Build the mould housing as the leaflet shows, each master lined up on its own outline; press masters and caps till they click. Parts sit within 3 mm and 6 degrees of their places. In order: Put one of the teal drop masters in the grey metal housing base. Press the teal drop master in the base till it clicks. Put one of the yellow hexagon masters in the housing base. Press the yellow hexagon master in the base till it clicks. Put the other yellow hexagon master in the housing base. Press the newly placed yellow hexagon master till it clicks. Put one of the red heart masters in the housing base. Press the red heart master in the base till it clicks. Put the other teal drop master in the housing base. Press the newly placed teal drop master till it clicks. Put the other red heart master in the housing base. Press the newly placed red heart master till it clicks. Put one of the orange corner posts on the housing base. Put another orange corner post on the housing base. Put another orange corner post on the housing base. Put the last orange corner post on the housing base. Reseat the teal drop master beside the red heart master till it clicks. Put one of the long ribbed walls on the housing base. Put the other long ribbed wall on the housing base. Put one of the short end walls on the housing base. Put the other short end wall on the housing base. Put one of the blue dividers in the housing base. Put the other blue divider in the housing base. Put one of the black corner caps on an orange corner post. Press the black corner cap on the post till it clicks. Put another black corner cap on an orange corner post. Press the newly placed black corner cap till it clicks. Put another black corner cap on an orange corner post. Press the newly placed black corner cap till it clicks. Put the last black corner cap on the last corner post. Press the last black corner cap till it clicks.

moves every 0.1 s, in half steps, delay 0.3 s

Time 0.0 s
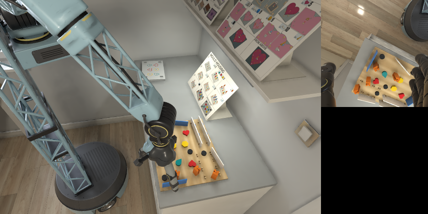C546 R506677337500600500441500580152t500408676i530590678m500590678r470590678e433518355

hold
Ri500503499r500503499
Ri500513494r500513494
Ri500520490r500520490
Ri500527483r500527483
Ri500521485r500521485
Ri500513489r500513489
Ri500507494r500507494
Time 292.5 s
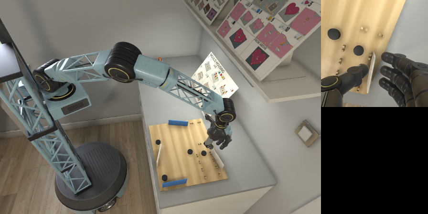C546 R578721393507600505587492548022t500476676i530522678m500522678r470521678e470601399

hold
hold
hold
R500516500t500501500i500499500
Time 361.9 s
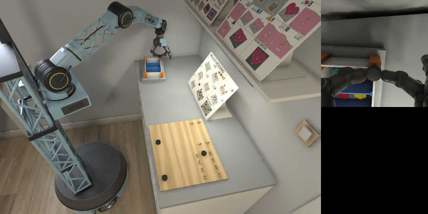C546 R498725622500600500600500509024t500474658i530600674m500521659r470595676e443607533

R500506500502500500500
R502504500
R500504498
R500504498
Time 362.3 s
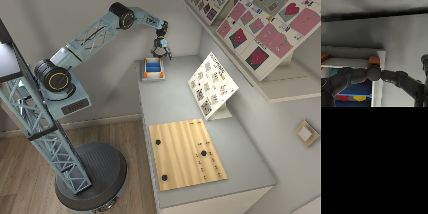C546 R499726622497600503600503509024t500474658i530600674m500521659r470595676e445608531

R500506498
R500506500
hold
hold
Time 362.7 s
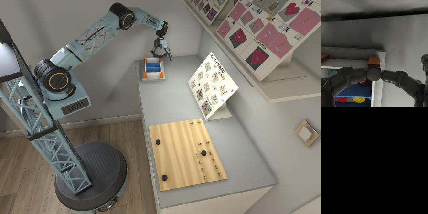C546 R499727622497600503600503509024t500474658i530600674m500521659r470595676e445608531

hold
Rt500503498i500499500m500496499
Rt500501500m500498500
Rt500499500i500501500m500500499
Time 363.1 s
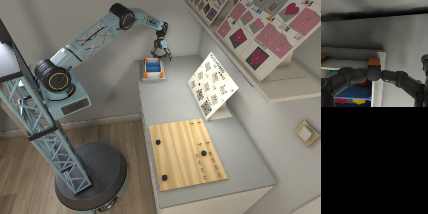C546 R499728622497600503600503509024t500474658i530600674m500521659r470595676e445609531

Rm500500499
Rt500499500m500501500
Rt500499500i500499500m500501500
Rt500497500m500503500
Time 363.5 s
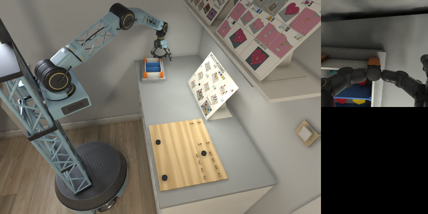C546 R499728622497600503600502509025t500473658i530600674m500522660r470595676e445609531

Rt500495500m500505500
Rt500496500i500505497r500505497
Rt500499500i500515491r500516492
Ri500516490r500517491
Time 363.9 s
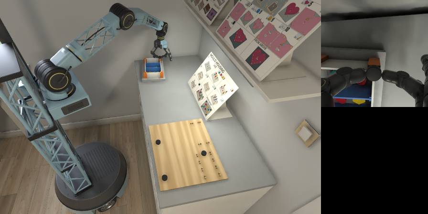C546 R499728622497600503600502509029t500472658i530600675m500524660r470595676e445609531

Ri500514490r500516490
R500498498i500509493r500513490
R500492498i500508493r500511491
R502486500r500508494
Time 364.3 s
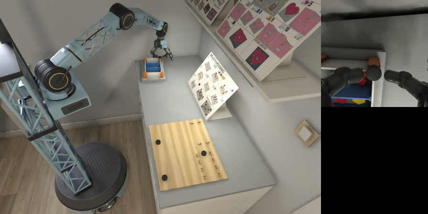C546 R499728622497600503600502509036t500469658i530610669m500528660r470606671e445609531

R504482501i500503497
R508484502i500504496r500502498
R516490502497500497500
R524496503495500497500i500505496
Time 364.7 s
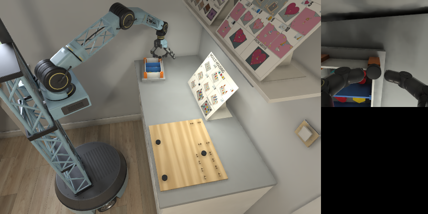C546 R499727622497600503600502509035t500469658i530621660m500528660r470623659e445608531

R526500504495500497500i500503497
R522502503497500497500i500503497
R512506501i500501499
R504512501
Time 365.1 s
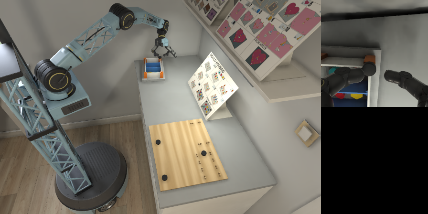C546 R502724623499600501600501509035t500469658i530622660m500528660r470624657e445610532

R500518500
R500520500
R500526500
R502532500
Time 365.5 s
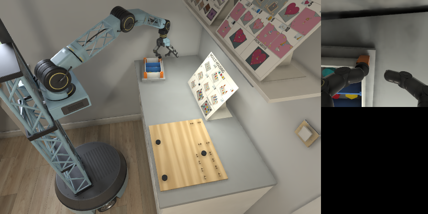C546 R505726623500600500600500509035t500469658i530625657m500528660r470624657e446614533

Rt500499503
R504528501
Rt500499505
Rt500499506
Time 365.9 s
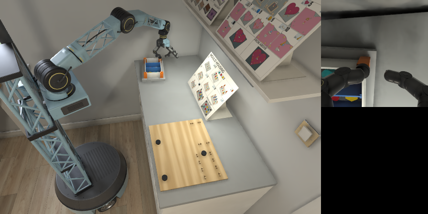C546 R505727623499600500600501509035t500470655i530625657m500528660r470624657e446615534

hold
R504514499t500496507m500502500
R504490499499502496500t500496507
R507478487499504496500t500496507
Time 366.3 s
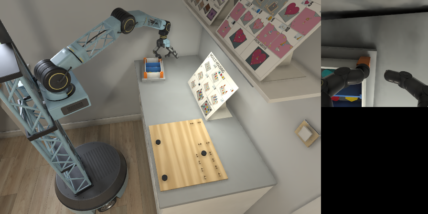C546 R505727623498600500600502509035t500470655i530625657m500528660r470624657e446616534

R508480465499508496500
R517486434500516498500t500500499e513442460
R526496405500522498500t500501496e521432443
R532500384500526500500t500502496e521428435
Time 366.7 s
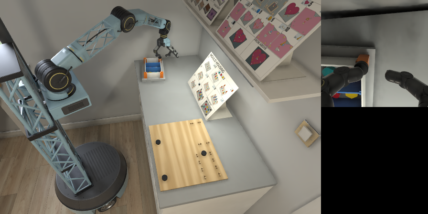C546 R506725622499600500600501508040t500467661i530625657m500530660r470624657e446613533

R533498372500528500500e517430434
R534496368500530500500
R534500366500530502500
R536500367500530502500
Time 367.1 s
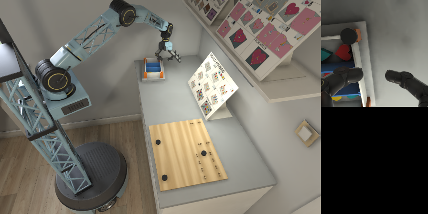C546 R511724602500600500600500492039t500467658i530625657m500530660r470624657e449600523

R536500367500530502500
R534498366498530500500
R534498366498530500500
R535500366500530500500e515470436
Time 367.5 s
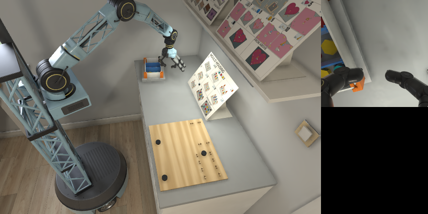C546 R518724575500600501596500471039t500468658i530625657m500530660r470624657e452588510

R534500366500532502500e517474434
R535500364500530502500e514478438
R534500368498530500500e513480441
R534500366498530500500e513484441
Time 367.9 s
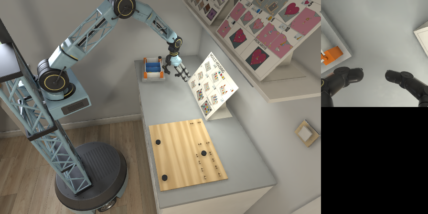C546 R525724548500600501587500451039t500468658i530625657m500530660r470624657e454580497

R536498367500530500500
R535500366500530500500
R534500366500530500500
R534500368500530500500
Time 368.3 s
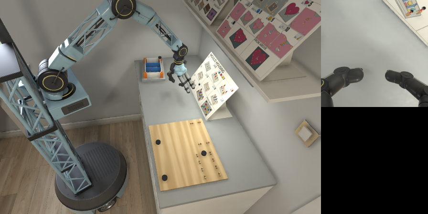C546 R532724525500600500576500435039t500468658i530625657m500530660r470624657e457575484

R534500366500530500500
R535500366498530500500
R534498366498530500500e518506440
R534498366500530500500
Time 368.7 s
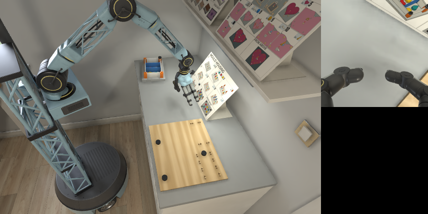C546 R539724498500600501561500421039t500468658i530625657m500530660r470624657e459574472

R534500366500530500500
R535500366500530500500
R534500368498530500500
R534502366498532500500
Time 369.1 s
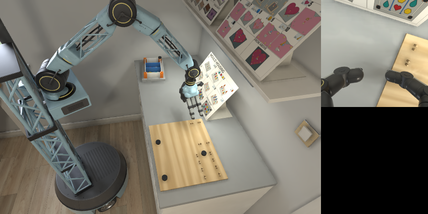C546 R546723471500600500543500410039t500468658i530625657m500530660r470624657e463574460

R535504366500530500500
R534506368500530500500e523532435
R532510366500530500500
R534516368498530500500
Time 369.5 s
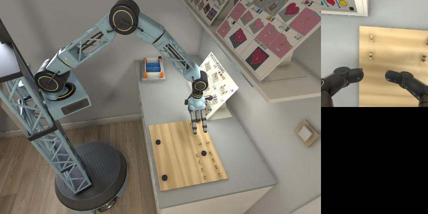C546 R555724440500600500519500402039t500468658i530625657m500530660r470624657e467578449

R534524370498530500500
R533530380498528498500
R526536393500524498500
R520538422500516498500
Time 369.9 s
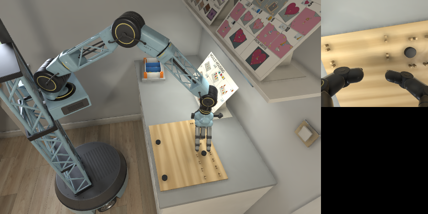C546 R562726414499600500498500400039t500468658i530625657m500530660r470624657e471586436

R513538454498510500500
R507526479498506498500
hold
hold
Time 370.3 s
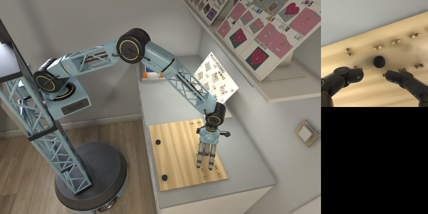C546 R567734394499600501483501401039t500468658i530625657m500530660r470624657e477598426

hold
R500500502
hold
R500500500
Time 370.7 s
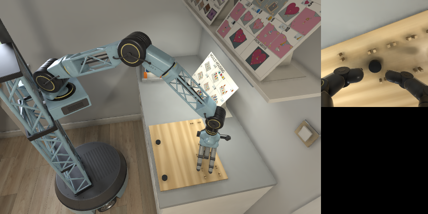C546 R567736393500600500481500402039t500468658i530625657m500530660r470624657e478601425

R500504498
R501514496
R499524496
R498534498
R498534500
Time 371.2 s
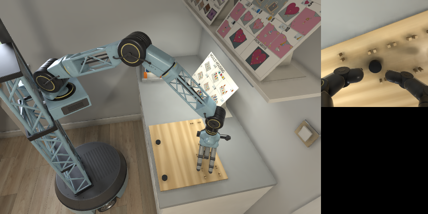C546 R567736393500600500481500402039t500468658i530625657m500530660r470624657e478601425

R500526500
R500514500
hold
hold
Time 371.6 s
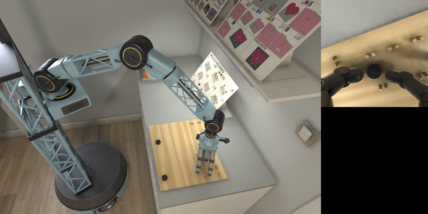C546 R567742392500600500482500402039t500468658i530625657m500530660r470624657e479605424

hold
R500500500
Rt500502500m500499500
Rt500505500m500495500
hold
Rt500504500m500495500
Rt500503500m500495500
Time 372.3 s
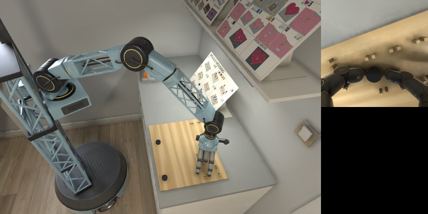C546 R568744392500600500481500402038t500468658i530625657m500530660r470624657e480606424

Rt500503500m500496500
Rt500503500m500495500
Rt500500499i500499501m500498499r500499501
Rt500501498i500494505m500496497r500495504
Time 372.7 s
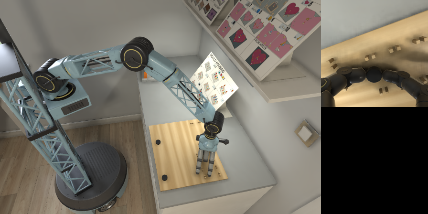C546 R568744392500600500482500402029t500472658i530625657m500525660r470624657e480606424

Rt500502498i500493506m500494497r500493506
R500498500i500492506m500495498r500492506
R500492500t500504499i500492506m500494499r500492506
R500482502i500492506r500492506
R500464502t500505498i500492505m500494498r500492505
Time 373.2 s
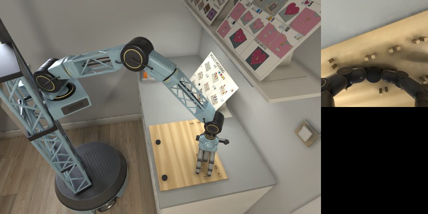C546 R568744392500600500481500402025t500473657i530621660m500522659r470622659e480606424

R497446505i500492505r500492505
R493438521500498500500i500492505m500493497r500492505e481454510
R486440544500494500500i500492505r500492505e477446519
R475444574500490502500t500505499i500492505r500492504
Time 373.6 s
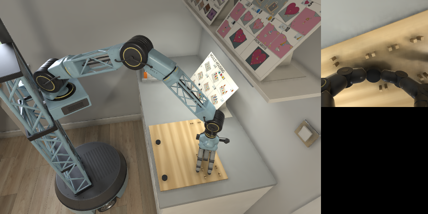C546 R567741392500600500481500402024t500473658i530611667m500521660r470611667e479603424

R466448597500486502500i500493504r500492504
R460458614500484502500r500493504
R458468622500484500500
R457478626502484500500
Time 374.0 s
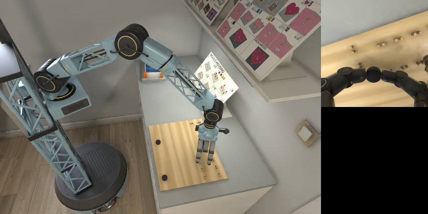C546 R566730398501600500484500401024t500474657i530603673m500521660r470603672e474592429

R455482625502484502500
R455488625500484502500
R457494626500484502500e473466555
R457498628500484502500
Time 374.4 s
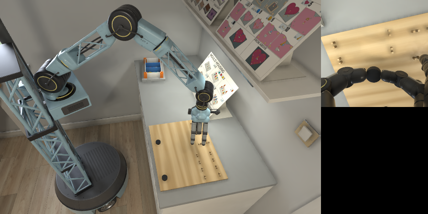C546 R556722424501600500496500400024t500474658i530597676m500521660r470595676e467579442

R456500623502484502500
R455500627502484500500
R455500627500484500500
R457498626500484500500
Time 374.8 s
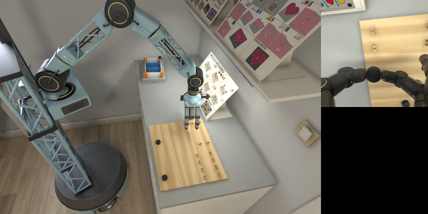C546 R548720446500600499506499400024t500474658i530597676m500521660r470595677e462572454

R455500625500484502500
R455500625502484502500
R455500625502484500500e478494550
R457500626502484500500e478496550
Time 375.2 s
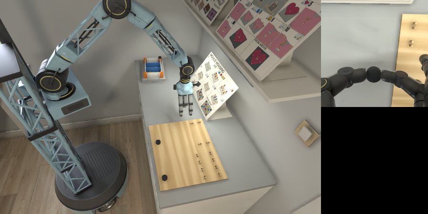C546 R538720475500600500519499402024t500474658i530597676m500521660r470595677e456568466

R457500626500482500500e477498554
R455500625500482500500
R455500625500484500500
R455500625502484500500
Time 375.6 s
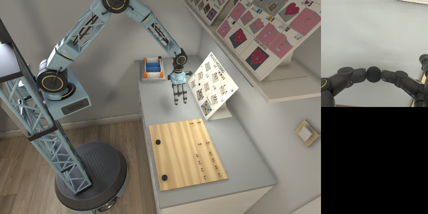C546 R528720500500600500530500405024t500474658i530597676m500521660r470595677e452567478

R457500628502484500500
R457500626500484500500
R455502625500484500500
R456506623500484500500e483520556
